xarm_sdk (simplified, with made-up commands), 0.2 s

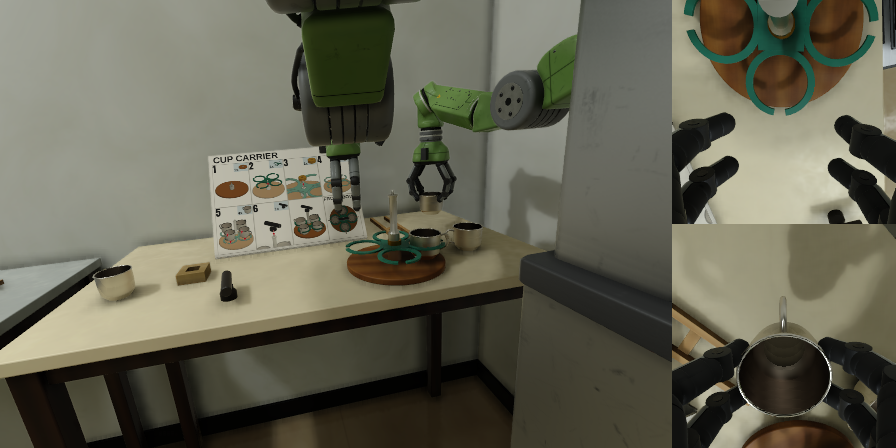R 587 -162 909, 0 0 -100, -77 -64 0, 48, tips 19 -32 146, 18 32 146, -18 32 147, -18 -32 146. L 427 120 954, 0 -1 -100, -97 25 0, 72, tips 19 44 146, 18 -44 146, -18 -43 146, -18 44 147. Base. Camera -211 277 1080, 95 -19 -26, -22 -97 -8
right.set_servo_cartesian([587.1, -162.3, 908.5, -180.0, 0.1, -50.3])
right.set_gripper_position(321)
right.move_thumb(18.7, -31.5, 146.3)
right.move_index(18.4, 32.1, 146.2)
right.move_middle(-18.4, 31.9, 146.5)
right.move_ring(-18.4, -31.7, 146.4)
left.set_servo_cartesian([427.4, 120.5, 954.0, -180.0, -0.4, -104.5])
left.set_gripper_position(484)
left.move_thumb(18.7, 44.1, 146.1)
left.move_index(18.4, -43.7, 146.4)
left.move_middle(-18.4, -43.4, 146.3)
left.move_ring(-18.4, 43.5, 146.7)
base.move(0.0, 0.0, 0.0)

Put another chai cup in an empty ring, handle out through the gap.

right.set_servo_cartesian([588.7, -162.7, 908.2, -180.0, 0.1, -50.3])
right.set_gripper_position(222)
right.move_thumb(18.4, -20.0, 143.6)
right.move_index(18.4, 15.3, 142.4)
right.move_middle(-18.4, 15.3, 143.1)
right.move_ring(-18.4, -15.4, 142.9)
left.set_servo_cartesian([428.1, 122.2, 921.7, -180.0, -0.1, -104.4])
left.set_gripper_position(485)
left.move_thumb(18.7, 44.3, 146.2)
left.move_index(18.4, -44.0, 146.4)
left.move_middle(-18.4, -43.2, 146.3)
left.move_ring(-18.4, 43.3, 146.7)
base.move(0.0, 0.2, 0.0)
